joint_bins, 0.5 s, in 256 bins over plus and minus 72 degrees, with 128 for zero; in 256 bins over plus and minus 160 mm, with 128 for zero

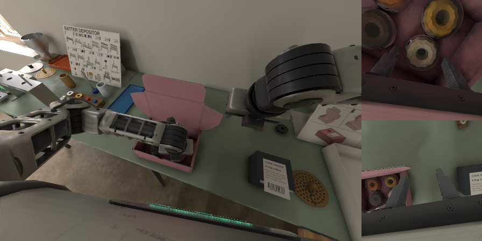R joints 96 40 -92 139 69 -94 104, 358 -121 254, 44 -5 -90, -11 -99 0, 50. L joints 55 27 -95 121 41 -91 103, 306 56 44, 21 2 -98, 13 -99 0, 78. Torso joints 472. Base. Head 9 54. Camera 113 11 536, 58 9 -81, 15 -99 0

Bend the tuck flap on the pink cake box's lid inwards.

128 128 128 128 128 128 128 117 138 127 140 143 145 112 134 182 128 128 128 128 128 128
